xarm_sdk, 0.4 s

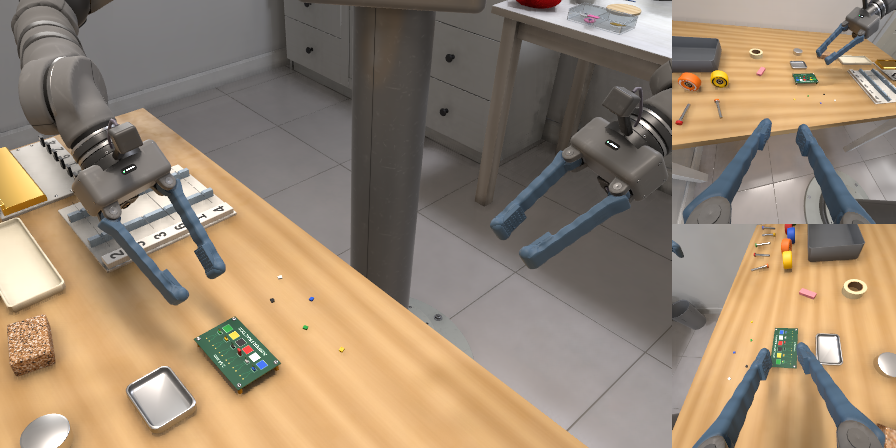R 627 -135 100, 31 64 -71, 90 -43 1, 40. L 523 225 138, 47 -67 -58, -82 -58 0, 40. Camera 1092 142 568, -78 -18 -61, -22 98 -1
right.set_servo_cartesian([627.4, -134.5, 100.3, 179.5, -45.1, 65.1])
right.set_gripper_position(274)
left.set_servo_cartesian([523.3, 225.4, 137.9, 179.9, -54.9, -54.8])
left.set_gripper_position(273)

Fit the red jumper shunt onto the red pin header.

finish()
